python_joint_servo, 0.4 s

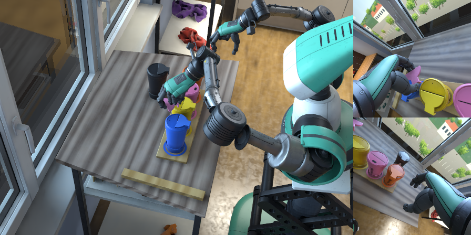R joints 119 97 -78 137 86 -83 41, 404 -309 228, 0 0 -100, 100 0 0, 59, tips 15 10 125, 23 84 125, 6 84 125, -10 40 66, -22 39 59. L joints 127 12 -102 93 77 -98 111, 538 -4 191, 4 3 -100, -82 -57 -5, 41, tips 15 -19 124, 24 -75 125, 6 -75 125, -10 -42 56, -22 -42 51. Torso joints 182. Base. Camera 312 1131 1333, 12 -68 -72, -97 -23 5
right.servo_j([2.070, 1.686, -1.360, 2.394, 1.493, -1.448, 0.718])
right.gripper.move(0.059)
right.move_thumb(0.015, 0.010, 0.125)
right.move_index(0.023, 0.084, 0.125)
right.move_middle(0.006, 0.084, 0.125)
right.move_ring(-0.010, 0.040, 0.066)
right.move_little(-0.022, 0.039, 0.059)
left.servo_j([2.210, 0.215, -1.783, 1.627, 1.347, -1.710, 1.935])
left.gripper.move(0.041)
left.move_thumb(0.015, -0.019, 0.124)
left.move_index(0.024, -0.075, 0.125)
left.move_middle(0.006, -0.075, 0.125)
left.move_ring(-0.010, -0.042, 0.056)
left.move_little(-0.022, -0.042, 0.051)
torso.move(0.182)
base.move(0.000, 0.000, 0.000)

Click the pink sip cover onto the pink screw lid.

right.move_thumb(0.015, 0.011, 0.125)
right.move_index(0.023, 0.083, 0.125)
right.move_middle(0.006, 0.083, 0.126)
right.move_ring(-0.010, 0.040, 0.065)
right.move_little(-0.021, 0.039, 0.059)
left.servo_j([2.180, 0.097, -1.698, 1.660, 1.276, -1.572, 1.744])
left.gripper.move(0.026)
left.move_thumb(0.016, -0.032, 0.122)
left.move_index(0.023, -0.067, 0.124)
left.move_middle(0.006, -0.069, 0.124)
left.move_ring(-0.011, -0.042, 0.056)
